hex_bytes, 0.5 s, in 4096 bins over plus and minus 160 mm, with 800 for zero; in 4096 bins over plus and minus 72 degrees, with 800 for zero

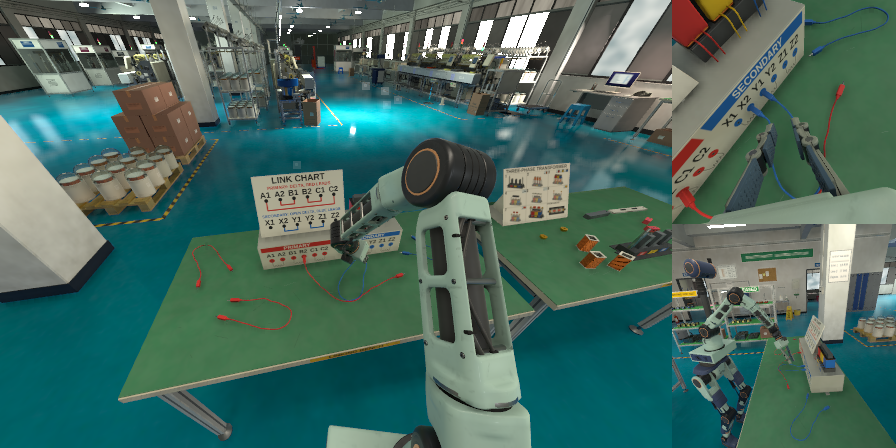R 93 639 610, 27 83 48, 87 1 -50, 28. Base. Camera 752, 0 61 79, 100 0 0

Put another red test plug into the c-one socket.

9D6D8FAE068C810A39CC5800800800
